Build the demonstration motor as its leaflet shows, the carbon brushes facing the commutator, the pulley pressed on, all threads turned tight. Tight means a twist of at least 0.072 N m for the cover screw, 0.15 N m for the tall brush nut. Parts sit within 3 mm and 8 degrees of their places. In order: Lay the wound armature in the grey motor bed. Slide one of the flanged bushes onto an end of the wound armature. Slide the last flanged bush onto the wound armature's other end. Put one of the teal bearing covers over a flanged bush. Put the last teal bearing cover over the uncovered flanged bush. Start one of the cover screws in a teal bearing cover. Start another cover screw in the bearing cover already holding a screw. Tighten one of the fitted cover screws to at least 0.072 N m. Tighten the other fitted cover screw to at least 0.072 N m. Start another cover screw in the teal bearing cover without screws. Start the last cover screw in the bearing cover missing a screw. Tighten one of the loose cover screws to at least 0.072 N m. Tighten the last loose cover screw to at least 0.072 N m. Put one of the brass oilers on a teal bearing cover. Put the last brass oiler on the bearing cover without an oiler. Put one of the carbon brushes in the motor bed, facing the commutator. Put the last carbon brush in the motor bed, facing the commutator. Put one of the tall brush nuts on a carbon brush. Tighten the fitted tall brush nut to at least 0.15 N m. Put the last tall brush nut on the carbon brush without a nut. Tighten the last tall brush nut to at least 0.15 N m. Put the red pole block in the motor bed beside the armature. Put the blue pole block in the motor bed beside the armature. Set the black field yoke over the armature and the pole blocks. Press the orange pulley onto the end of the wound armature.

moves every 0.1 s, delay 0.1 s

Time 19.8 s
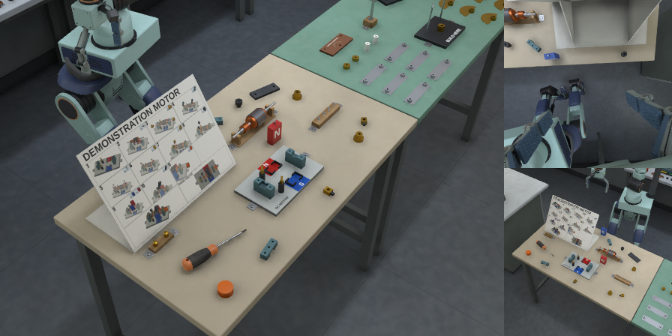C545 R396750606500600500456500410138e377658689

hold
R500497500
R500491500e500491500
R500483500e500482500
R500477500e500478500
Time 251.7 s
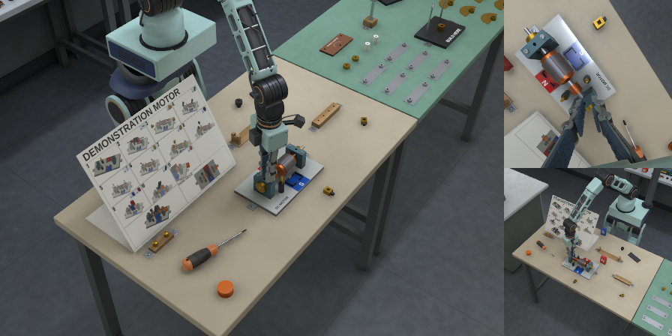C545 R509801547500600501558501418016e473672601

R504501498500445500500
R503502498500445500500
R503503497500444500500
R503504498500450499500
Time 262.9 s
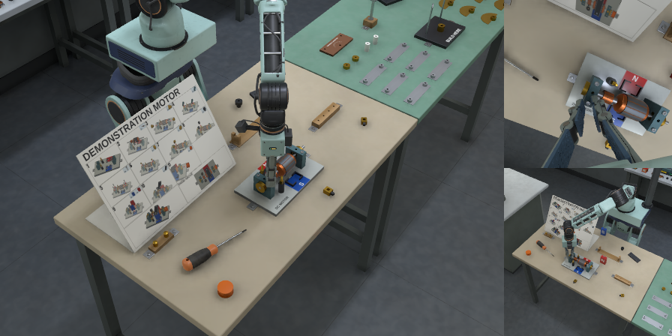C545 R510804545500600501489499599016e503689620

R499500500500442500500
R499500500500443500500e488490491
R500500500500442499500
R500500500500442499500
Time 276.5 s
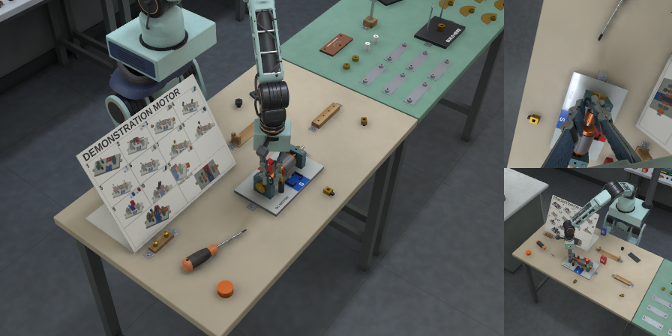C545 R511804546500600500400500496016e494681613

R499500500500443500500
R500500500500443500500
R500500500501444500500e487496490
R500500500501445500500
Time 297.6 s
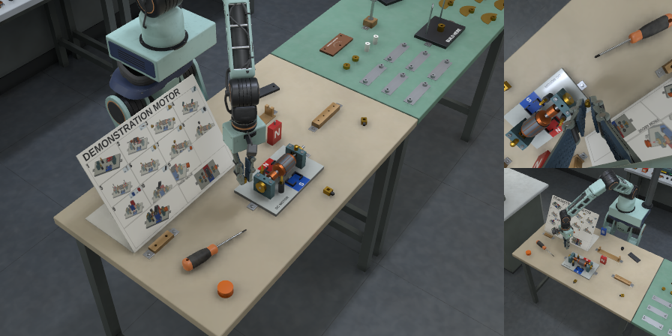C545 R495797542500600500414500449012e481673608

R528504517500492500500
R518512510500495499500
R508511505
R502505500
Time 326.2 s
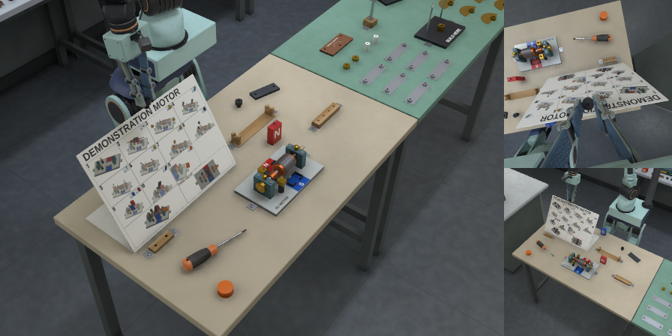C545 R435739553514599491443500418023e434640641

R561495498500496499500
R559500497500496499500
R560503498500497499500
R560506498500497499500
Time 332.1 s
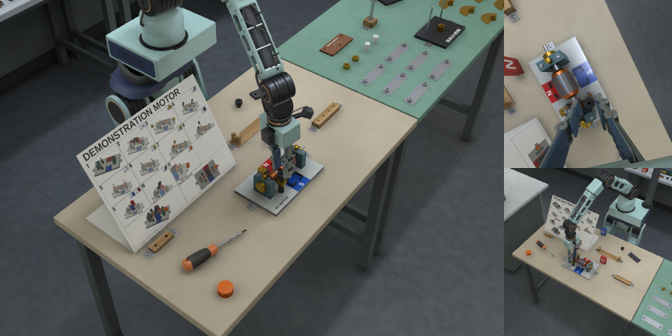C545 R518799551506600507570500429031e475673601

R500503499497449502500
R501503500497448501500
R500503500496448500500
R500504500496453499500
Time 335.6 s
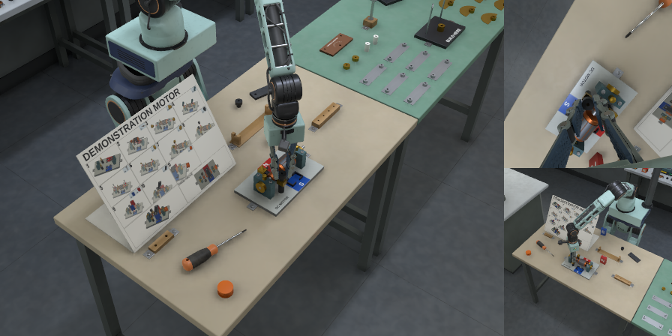C545 R518802550500600500400500491023e496681617

R501500500500557500500
R501500500500557500500
R501500501500558500500e514513512
R501500501500557500500
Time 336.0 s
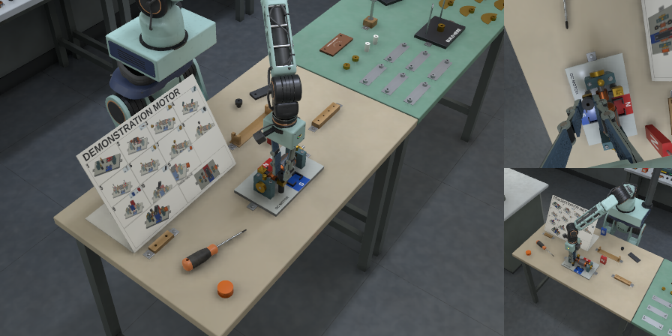C545 R518803550500600501429500571023e501685622

R501500500500557500500
R500500500500557500500
R500500500500557500500e511514510
R500500501500558500500
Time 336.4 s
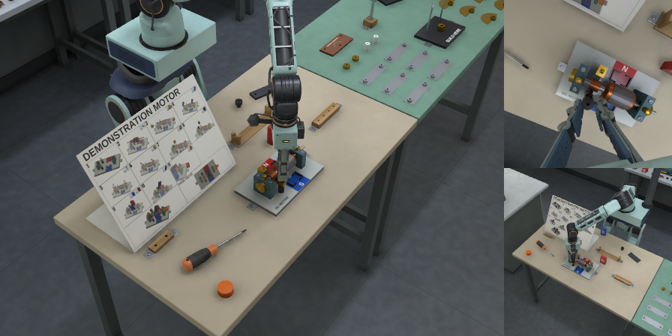C545 R518803550500600501509499600023e506690626

R500500501500553501500
R500500501500534500500
R500500501500511500500
hold
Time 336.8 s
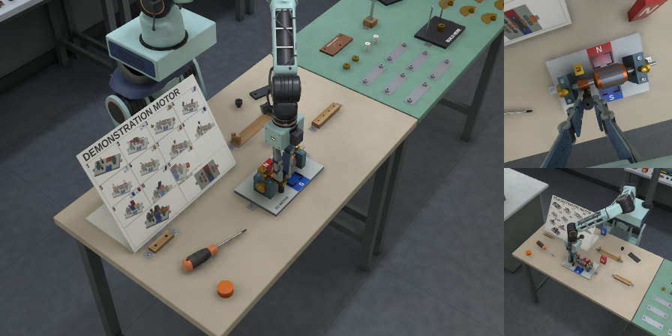C545 R518803550501600500566499575023e510695629

hold
R500499501500488500510
R500499501500474500507
R500499501500459500500e495493496
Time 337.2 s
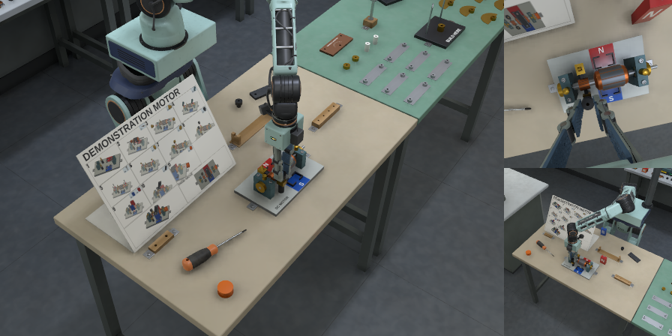C545 R518802550501600500556499583027e509695629

R500500500500448501500
R500500499500443501500
R499499499500442500500
R499500500500442500500
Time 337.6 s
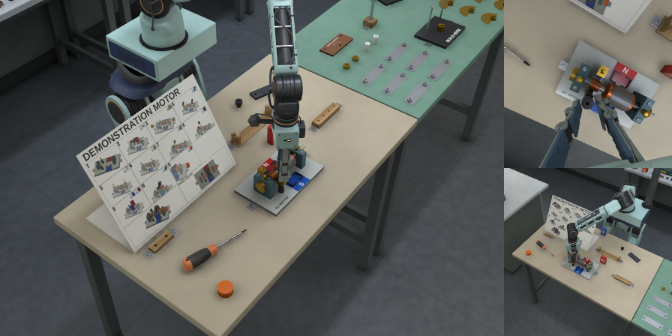C545 R519802550500600501481499598030e506691626

R500500500500443500500e490489492
R500500500500443500500
R500500500500443500500
R499500500500442500500
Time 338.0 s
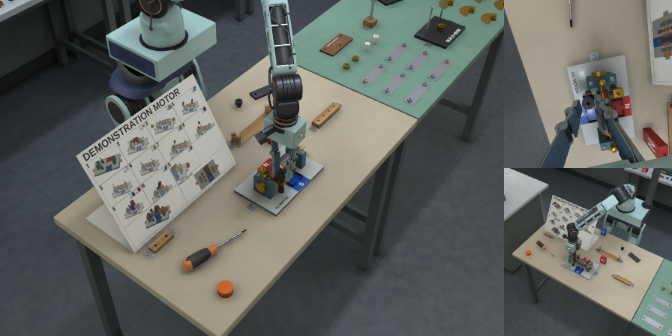C545 R518802550500600500412500548030e501685622

R500500500500443500500e488491489
R500500500500443500500
R500499500500444500500
R500500500500443500500
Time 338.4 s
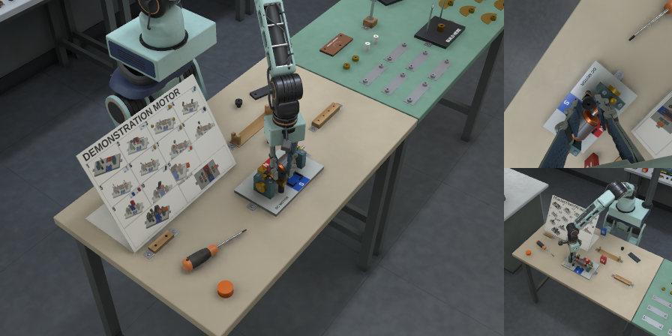C545 R518802550500600500407500463030e495680617

R500500500500442500500
R500500500500443500500e488495489
R500499500500442500500
R500500500500442500500
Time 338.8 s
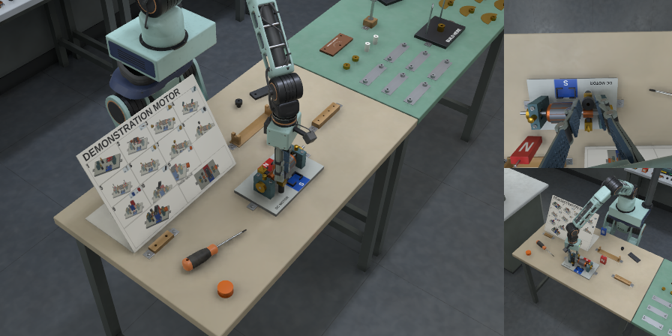C545 R518802550500600500470500405030e489677612

R499500500500443500500
R500500500500443500500
R500500500500442500500
R500500500500442500500e488499489
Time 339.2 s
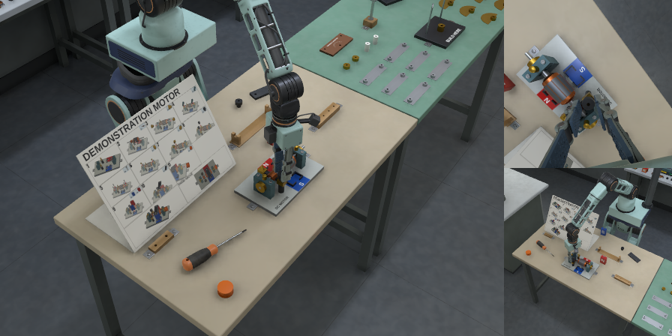C545 R518802551500600500555500416030e482675606

R500500500500444500500
R500500501500442500500
R500500500500442500500
R500501500500442500500
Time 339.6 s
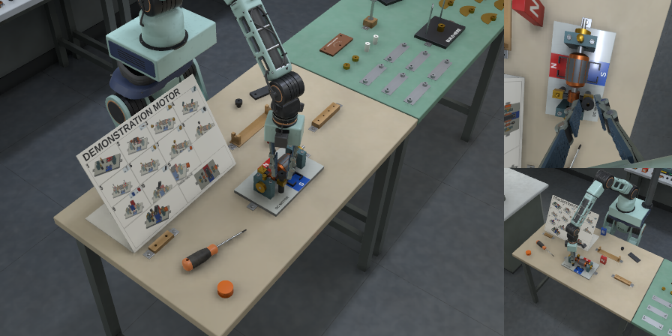C545 R518802551500600500599500488030e476675601

R500502500500446500500
R500501500500467500500
hold
hold
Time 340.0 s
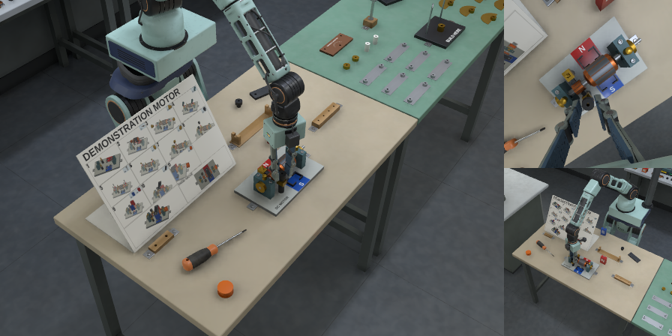C545 R518803550500600500587500549030e470676596

hold
R500500500500512500470
R500500500500525500500
R500500500500540500500
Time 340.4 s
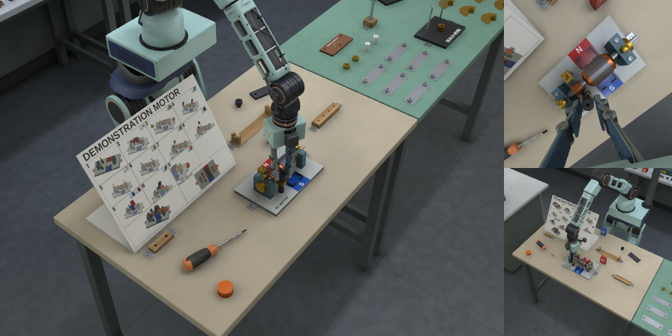C545 R518803550500600500593500537025e471675596

R500500500500552500500
R500500500500557500500
R500500500500558500500
R500500500500558500500
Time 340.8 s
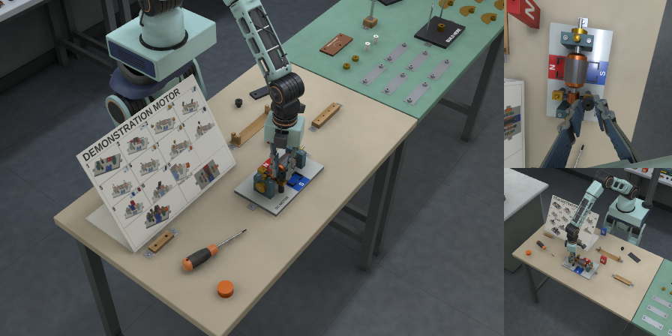C545 R518803550500600501592500461024e476675600

R500500500500558500500
R500500500500557500500
R500500500500557500500e517503515
R500500501500557501500
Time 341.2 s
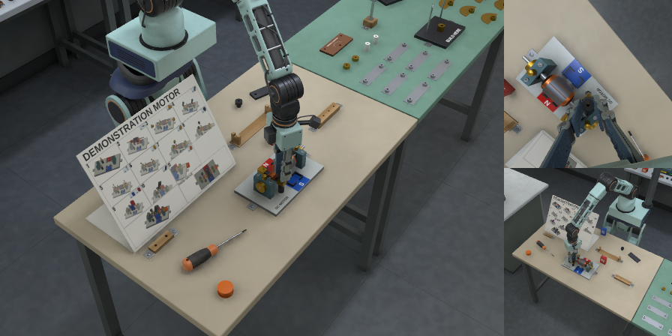C545 R518803550500600501529501404024e482675605

R500500501500558501500
R500500501500558501500
R500500501500557500500
R500500501500557500500
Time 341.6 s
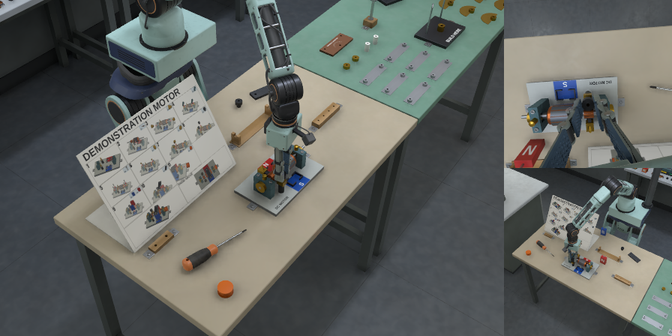C545 R518803550500600500445501417024e489677611

R500500501500558500500
R500500501501557500500e517510513
R500500501501557500500
R501500501500558500500
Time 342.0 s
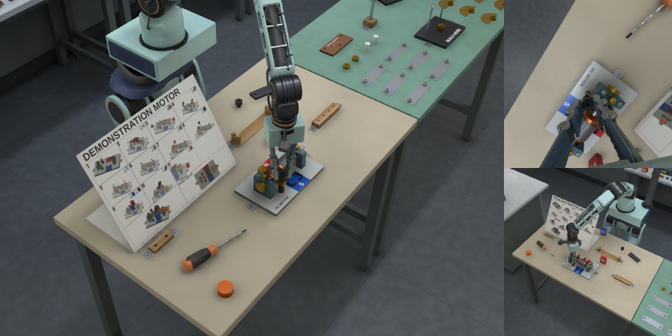C545 R518803550500600501400500490024e495680617

R501500501500557500500
R501500501500557500500
R501500501500558500500
R501500501501558500500e514514511
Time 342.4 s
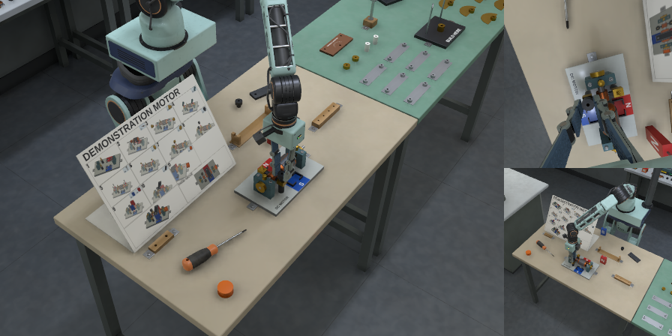C545 R518803550500600500429500571024e501685621

R501500501501557500500
R501500501500558501500
R501499501500557501500
R501499500500557500500
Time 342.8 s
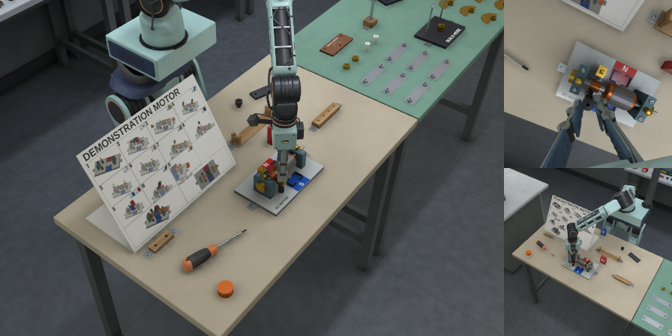C545 R518803550500600500510500600024e506690626

R501499500500553500500e509514507
R501499500500532500500
R501499500500512500500
hold
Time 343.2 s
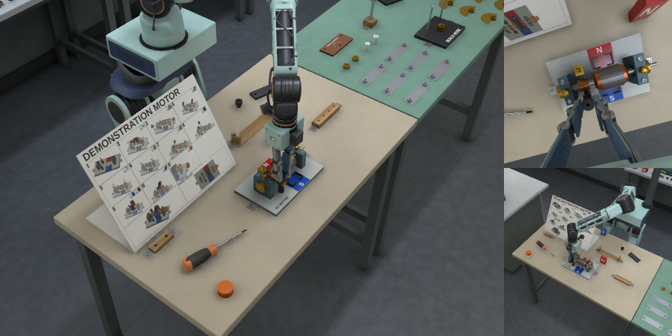C545 R518803550500600500566500575024e510695629

hold
R501499500500488500510
R501498500500474500506
R501498500500458500500
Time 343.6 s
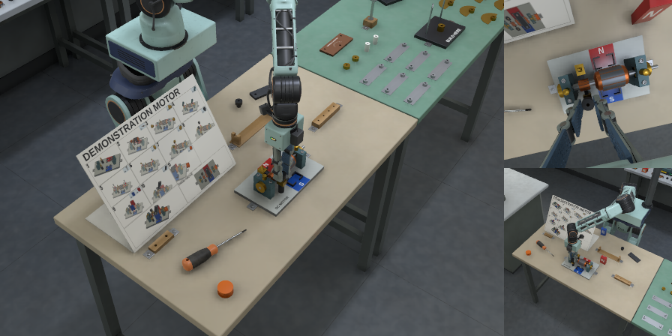C545 R518803550500600500557500582027e509695629

R499500500500448500500
R499500499500443500500e491489492
R500500500500441500500
R500500500500442500500
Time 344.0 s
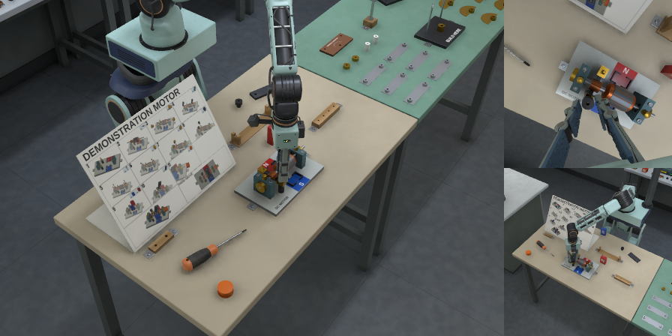C545 R518802550500600500482500598030e506690626

R499500500500442500500
R499500500500442500500e489489490
R500500500500442500500
R500500500500442500500
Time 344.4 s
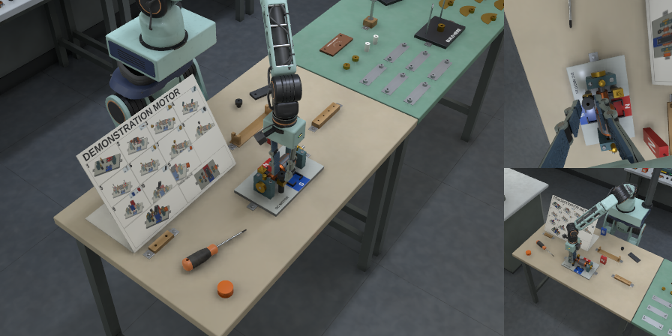C545 R518803550500600500407500538030e499683620

R500499500501443500500
R500500500500443500500
R500500500500443500500e488492490
R499500501500443500500
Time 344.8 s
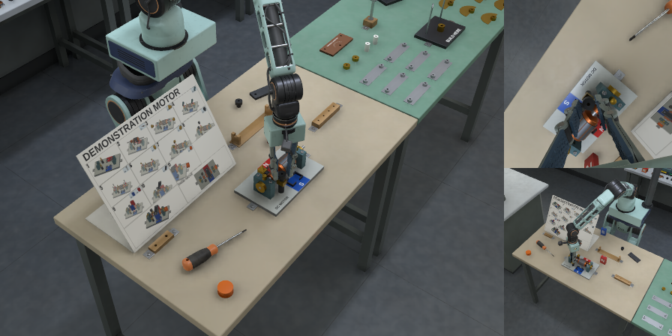C545 R518803550500600500407500463030e494680616

R500500500500443500500
R500500500500443500500
R501499500500442500500
R500500500500442500500e486496489
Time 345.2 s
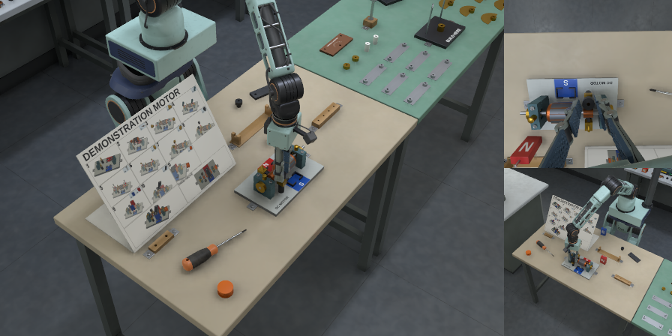C545 R518802551500600500469500405030e488677611

R500500500501442500500
R500500500501444500500
R499500499500443500500
R499500500500442499500
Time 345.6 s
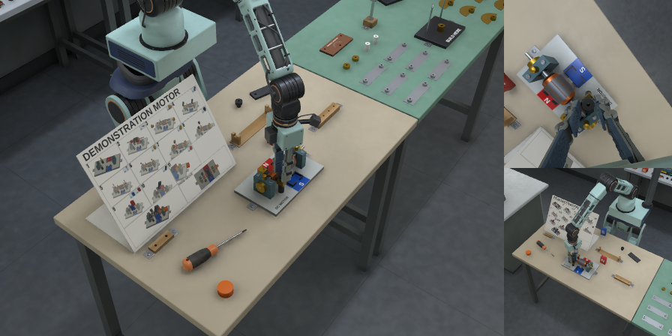C545 R518802550500600501554501416030e482675605

R500500501500443499500e486499489
R500500500500443500500
R501500500500442500500
R500501500500442500500
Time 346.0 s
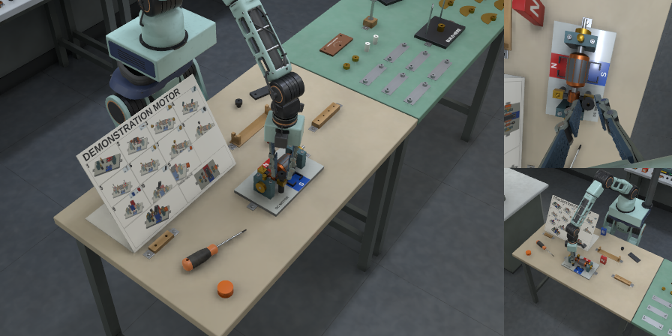C545 R519802551500600501600500500030e474675599

R499501500500448500500
R500501500500468499500
R500500500500489499500
hold
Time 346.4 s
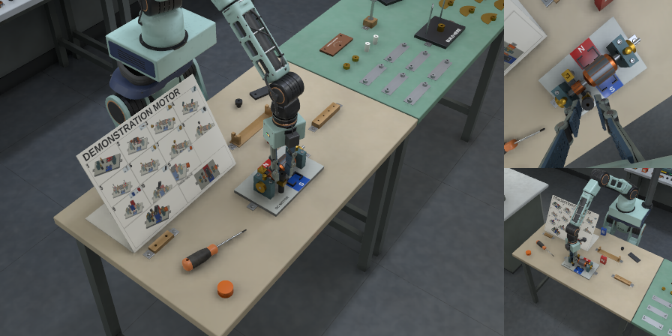C545 R518803551500600500587500549030e470676595

hold
R500500500500512500470
R500501499501525501500
R501501500501540501500e514500509
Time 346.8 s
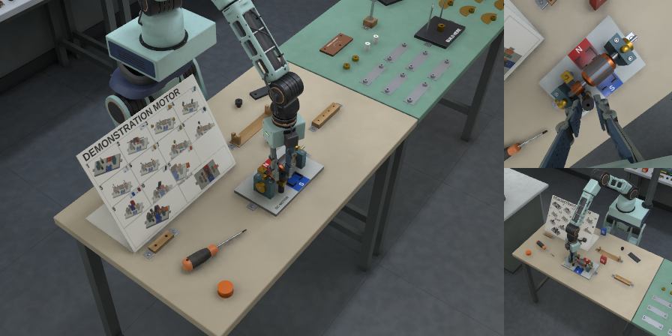C545 R518803551500600500593500538025e470675596

R501501500500552500500
R501501500499557500500
R500501500499557501500
R500501500500558501500
